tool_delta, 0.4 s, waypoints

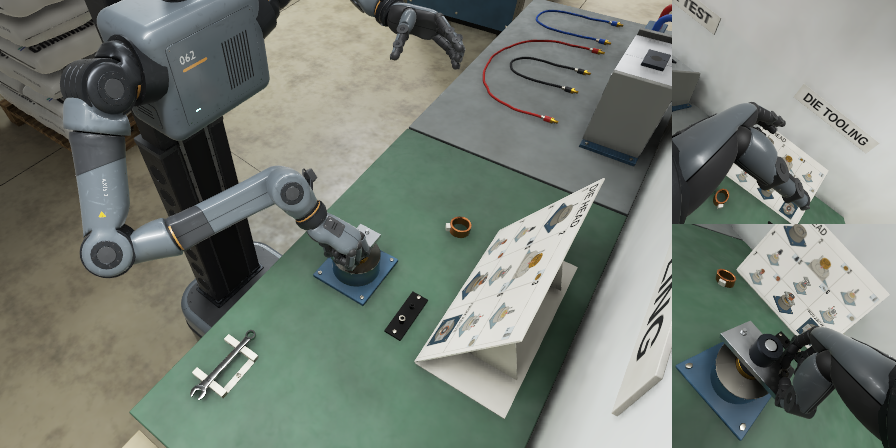R -2 826 613, 1 100 -1, 93 -1 -36, 3, tips 16 32 107, 25 60 108, 6 43 72, -13 40 64. L 159 473 833, 0 27 -96, -100 3 1, 96, tips 17 13 122, 29 -106 123, 6 -107 125, -18 -107 121. Base. Camera 918, -2 76 65, 100 3 0

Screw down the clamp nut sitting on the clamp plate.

R500500500500501510497t505522489i499482488m500500498r500500498 L500500500 B500500500
